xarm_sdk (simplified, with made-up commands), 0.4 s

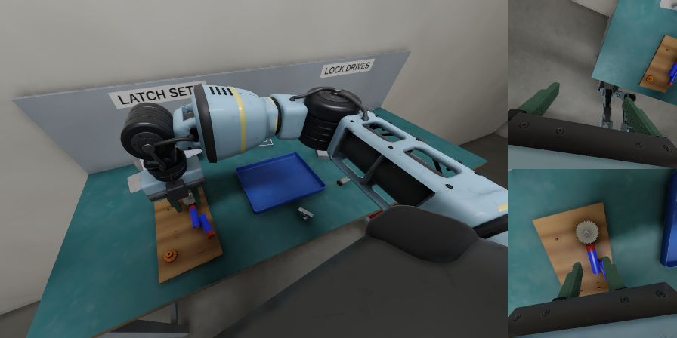R 486 -1 71, 1 -1 -100, -4 -100 1, 36. L 403 338 274, 0 0 -100, 0 -100 0, 110. Base. Head -28 46. Camera 206 -38 429, 62 -32 -72, -46 -89 0
right.set_servo_cartesian([485.8, -1.4, 70.6, 179.7, -0.4, -2.4])
right.set_gripper_position(278)
left.set_servo_cartesian([402.8, 337.9, 273.9, -180.0, 0.0, 0.0])
left.set_gripper_position(850)
base.move(0.0, 0.0, 0.0)
head.move(-27.6, 45.7)

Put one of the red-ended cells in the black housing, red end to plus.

right.set_servo_cartesian([485.6, -1.3, 55.2, 179.7, -0.4, -2.4])
left.set_servo_cartesian([402.9, 338.1, 273.9, -180.0, 0.0, 0.0])
base.move(-0.1, 0.0, 0.0)
